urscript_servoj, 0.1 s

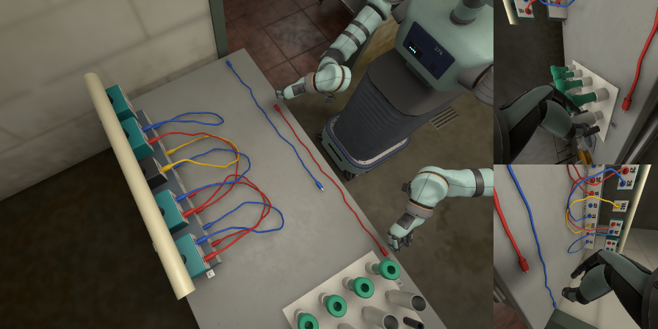R joints 72 6 -16 88 29 -150 54, 629 -149 126, 0 -72 -69, 100 0 -1, 11, tips 13 23 104, 13 56 105, 5 36 62. L joints 117 87 -109 102 69 -80 61, 616 469 125, 2 71 -70, -100 3 0, 12, tips 13 -22 104, 13 -56 106, 5 -37 62. Torso joints 132. Base. Camera 1003 280 912, -15 -30 -94, -87 50 -2
servoj([1.2586, 0.0969, -0.2799, 1.5411, 0.5004, -2.6260, 0.9442]) # right
rq_move(219) # right
set_thumb([0.013, 0.023, 0.104]) # right
set_index([0.013, 0.056, 0.105]) # right
set_middle([0.005, 0.036, 0.062]) # right
servoj([2.0468, 1.5237, -1.9086, 1.7855, 1.1996, -1.3883, 1.0581]) # left
rq_move(218) # left
set_thumb([0.013, -0.022, 0.104]) # left
set_index([0.013, -0.056, 0.106]) # left
set_middle([0.005, -0.037, 0.062]) # left
set_torso([0.132])
set_base([0.000, 0.000, 0.0000])

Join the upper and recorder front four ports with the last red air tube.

servoj([1.1902, 0.1173, -0.3422, 1.5242, 0.4703, -2.5551, 0.9990]) # right
set_thumb([0.013, 0.022, 0.104]) # right
servoj([1.9565, 1.4885, -1.9277, 1.7678, 1.1092, -1.3522, 1.1510]) # left
rq_move(217) # left
set_base([0.000, 0.000, 0.0002])
